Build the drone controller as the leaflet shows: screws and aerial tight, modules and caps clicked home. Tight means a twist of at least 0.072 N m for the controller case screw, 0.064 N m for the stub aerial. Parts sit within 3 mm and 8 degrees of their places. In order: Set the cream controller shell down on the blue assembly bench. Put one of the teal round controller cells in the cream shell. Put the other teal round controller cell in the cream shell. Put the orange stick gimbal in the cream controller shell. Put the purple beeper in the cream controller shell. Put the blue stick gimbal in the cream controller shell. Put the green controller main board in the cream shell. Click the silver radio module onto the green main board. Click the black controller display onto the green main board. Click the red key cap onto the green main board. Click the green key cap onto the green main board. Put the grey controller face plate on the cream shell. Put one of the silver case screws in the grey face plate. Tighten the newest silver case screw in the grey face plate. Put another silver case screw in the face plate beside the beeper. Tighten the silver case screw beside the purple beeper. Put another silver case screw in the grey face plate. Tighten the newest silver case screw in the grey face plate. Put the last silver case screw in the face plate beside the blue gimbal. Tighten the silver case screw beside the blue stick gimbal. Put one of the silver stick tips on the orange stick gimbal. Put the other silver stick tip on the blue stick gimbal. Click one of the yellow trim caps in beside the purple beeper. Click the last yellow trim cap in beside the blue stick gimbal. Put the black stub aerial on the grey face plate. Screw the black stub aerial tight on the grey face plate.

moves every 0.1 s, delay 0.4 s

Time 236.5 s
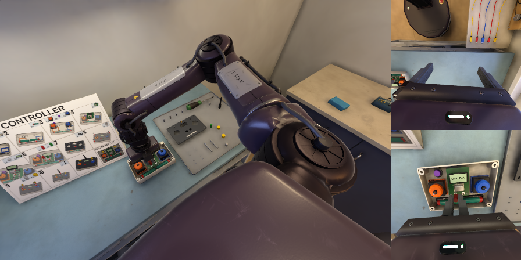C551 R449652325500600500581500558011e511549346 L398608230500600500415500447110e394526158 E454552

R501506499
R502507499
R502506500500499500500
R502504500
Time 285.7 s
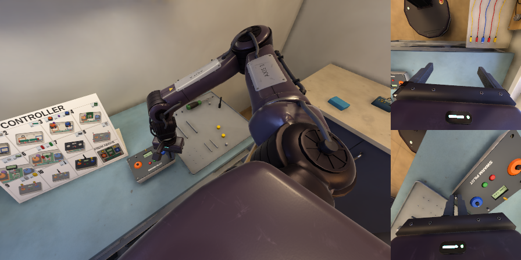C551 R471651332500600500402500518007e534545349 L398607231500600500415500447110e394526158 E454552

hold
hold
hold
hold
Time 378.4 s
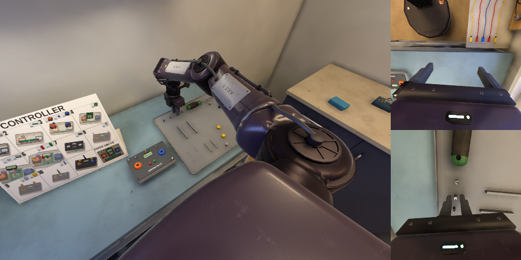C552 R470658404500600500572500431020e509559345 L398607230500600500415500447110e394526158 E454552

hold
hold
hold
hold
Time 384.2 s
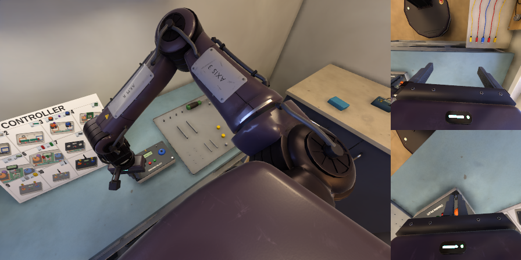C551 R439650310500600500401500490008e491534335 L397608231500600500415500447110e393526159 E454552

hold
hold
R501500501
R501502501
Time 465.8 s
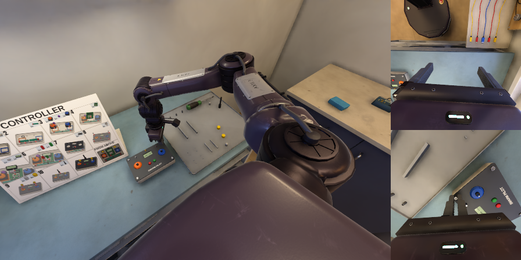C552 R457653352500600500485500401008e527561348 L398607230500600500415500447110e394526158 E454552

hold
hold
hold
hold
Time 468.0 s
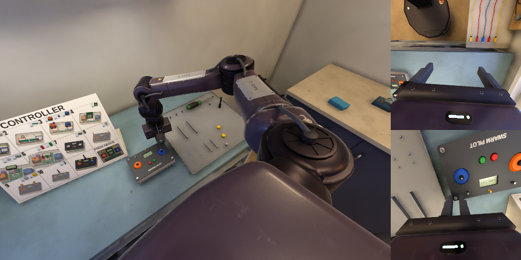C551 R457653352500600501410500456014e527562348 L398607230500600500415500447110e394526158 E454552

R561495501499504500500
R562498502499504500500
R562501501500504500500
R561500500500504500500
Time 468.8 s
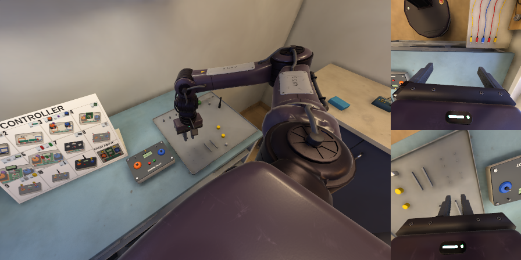C552 R493647353499600500407499464024e559555345 L398607230500600500415500447110e393526158 E454552

R552507500500503500500
R541513500500502500500
R524515500
R508513500500501499500
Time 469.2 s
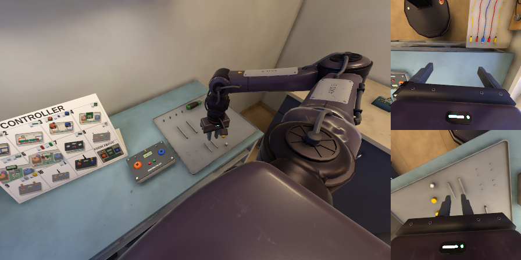C551 R520647354499600500405500469024e582553331 L397607231500600500415500447110e393526158 E454552

R502507499
R500501499
hold
hold
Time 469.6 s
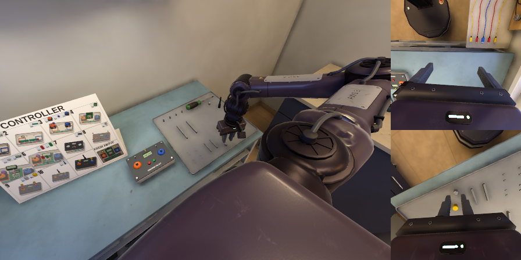C551 R535652354499600500404500472024e592550321 L397607231500600500415500447110e393525159 E454552

hold
hold
R499499499
hold
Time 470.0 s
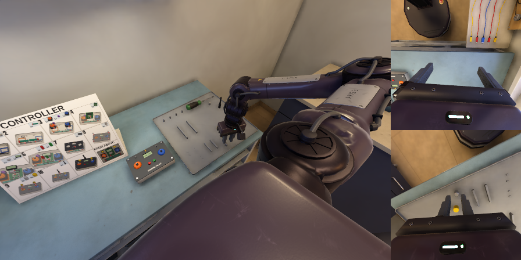C551 R535654354500600500404500473024e592550321 L397607231500600500415500447110e393525158 E454552

hold
hold
R499506500
R498512501
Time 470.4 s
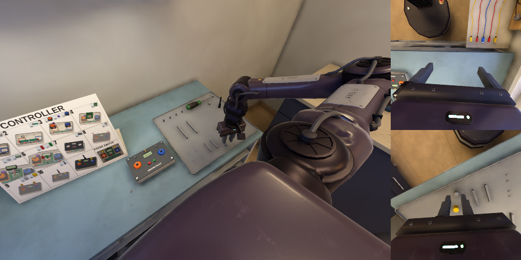C551 R535654354500600500404500473024e592550321 L397607231500600500415500447110e393525158 E454552

R499513501
R500511500
R500506499
hold
hold
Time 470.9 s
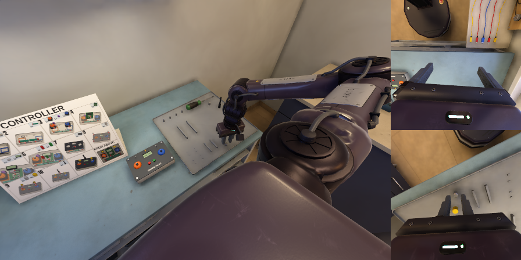C551 R534656355500600500404500473024e590551323 L397607231500600500415500447110e393525159 E454552

R500499499500500501476
R500499499
hold
hold
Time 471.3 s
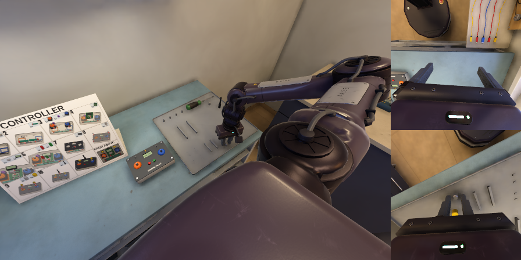C551 R534660355500600500404500473024e589551324 L397607231500600500415500447110e393525158 E454552

hold
hold
hold
hold
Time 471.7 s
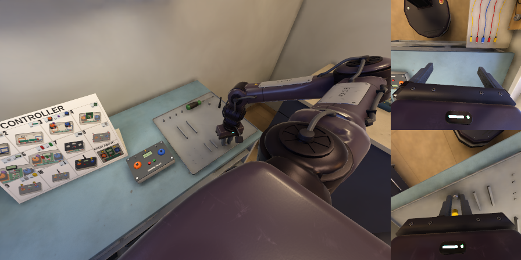C551 R534660355499600500404499473013e589551324 L397607231500600500415500447110e393525158 E454552

R500490499
R498480498500499500500
R491471496500495500500
R482467493500490499500
R470472489500483499500
R458479486500477500500
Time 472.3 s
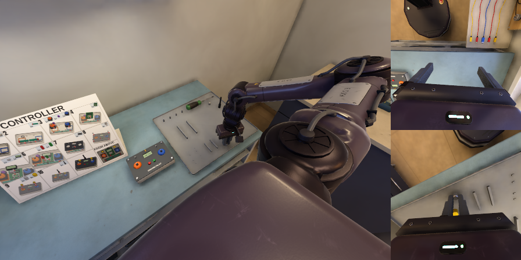C551 R534658355499600500404499473012e590551323 L397607231500600500415500447110e393525158 E454552

R450487483500473500500
R446494482500470500500
R445498481500469500500e453505535
R445499481500470500500e449503531
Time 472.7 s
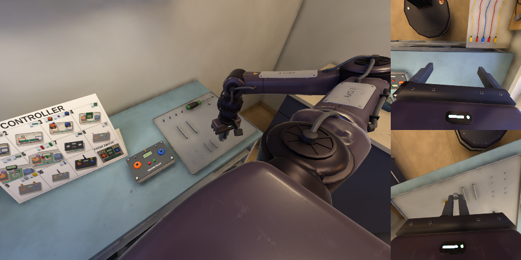C551 R526645352500600500409500458012e589551324 L397607231500600500415500447110e393525159 E454552

R445498481500470501500e444500527
R445500479500470501500e440492523
R444499481500470500500e434481518 Le500498502
R445499482500469500500e433482511
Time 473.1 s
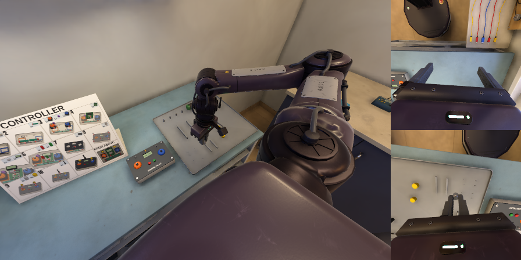C551 R503642344500600500437500422012e573554338 L397607231500600500415500447110e393525158 E454552

R446499482500469500500e437491504
R446499481500470501500e440495498
R445499480500470501500e439487492
R447499482500470501500e440487486
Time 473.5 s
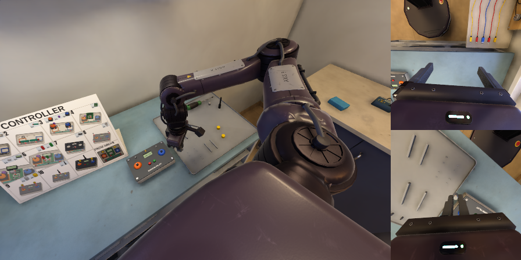C551 R478642336500600500479500402012e546550348 L397608231500600500415500447110e393525158 E454552

R453500484500474500500
R462502486500479500500
R478506492500487501500
R492509497500495501500
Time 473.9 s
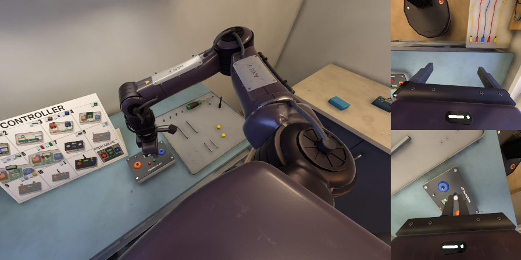C552 R453642328500600500526500404012e518544347 L398607230500600500415500447110e394525158 E454552

R500507500
R502502500500500501500
hold
hold
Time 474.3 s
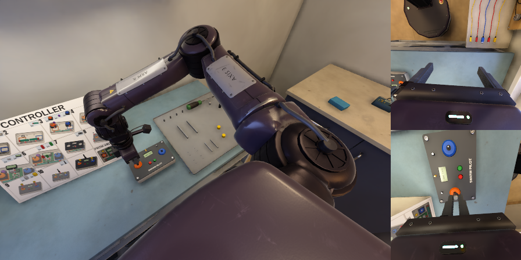C551 R436643323501600500556499417012e501544342 L398607231500600500415500447110e395525158 E454552

hold
hold
hold
R502499501
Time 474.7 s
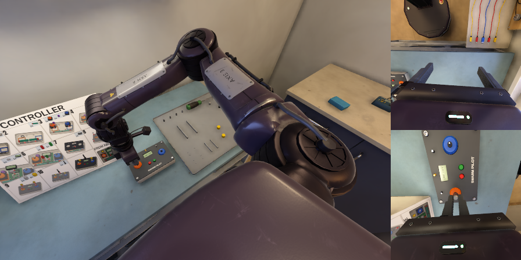C551 R436645323500600500557500418012e500545341 L398607230500600500415500447110e394525158 E454552

hold
R502500500
hold
hold
hold
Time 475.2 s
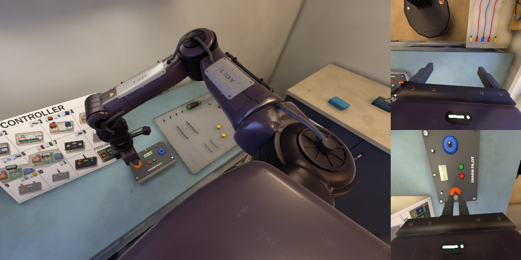C551 R436645323500600500556500417012e501545342 L398607230500600500415500447110e394525158 E454552

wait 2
R502504501
R502508501
hold
R501503500500499500500
hold
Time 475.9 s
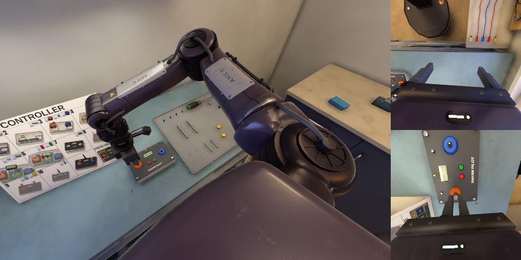C551 R436645323500600500556500417012e501545342 L398607230500600500415500447110e394525158 E454552

hold
R501500501
R501498501
hold
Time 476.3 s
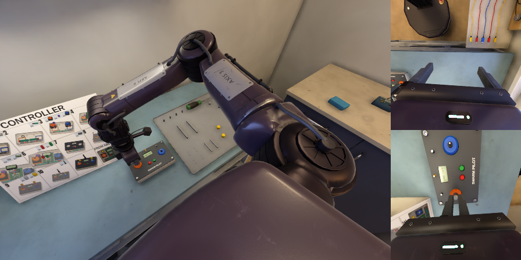C551 R436647323500600500557500418012e500546342 L398607231500600500415500447110e394525158 E454552

R502498499
R502498499
R501499500
hold
hold
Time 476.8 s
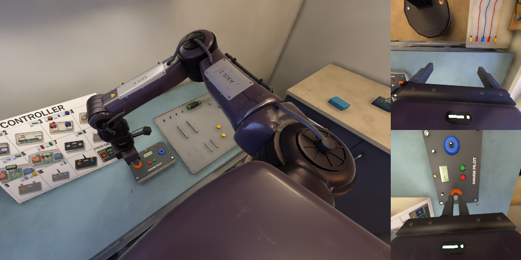C551 R436646323500600500557500418012e501545342 L398607230500600500415500447110e394525158 E454552

R501502500
R501503500
R502503500
hold
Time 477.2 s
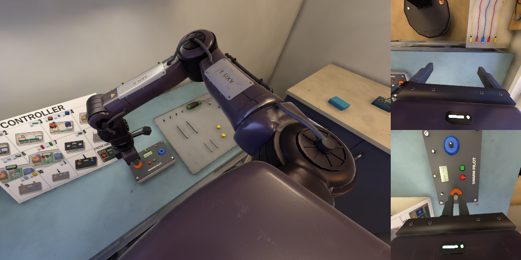C551 R436646323500600500557500418012e501545342 L398607230500600500415500447110e394525158 E454552

hold
R502500500
R502498500
hold
